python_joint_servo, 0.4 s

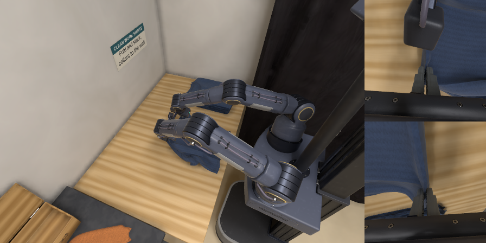R joints -37 80 -48 59 3 54 -75, 640 -118 101, 17 -40 -90, 98 9 15, 5. L joints -4 61 -1 72 12 37 -94, 623 56 100, 17 -45 -88, -98 -9 -15, 3. Torso joints 580. Base. Camera 195 613 980, 35 -58 -74, -88 -48 -5
right.servo_j([-0.638, 1.390, -0.838, 1.025, 0.050, 0.948, -1.315])
right.gripper.move(0.005)
left.servo_j([-0.072, 1.057, -0.019, 1.265, 0.207, 0.644, -1.637])
left.gripper.move(0.003)
torso.move(0.580)
base.move(0.000, 0.000, 0.000)

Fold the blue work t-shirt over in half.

right.servo_j([-0.558, 1.493, -0.830, 0.859, 0.046, 0.958, -1.286])
right.gripper.move(0.001)
left.servo_j([-0.032, 1.170, -0.001, 1.131, 0.201, 0.636, -1.673])
left.gripper.move(0.000)
base.move(0.000, 0.000, 0.001)
